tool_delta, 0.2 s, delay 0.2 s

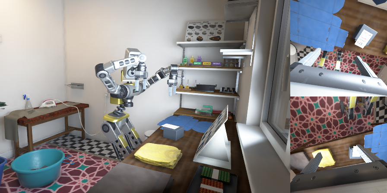R -25 146 1289, 0 100 0, 41 0 91, 110. L 232 208 1508, 0 100 0, -41 0 -91, 110. Base. Camera 507, 0 16 99, 100 -3 0

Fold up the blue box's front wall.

R501499500500500500500 L500502500500500500500 B500500516
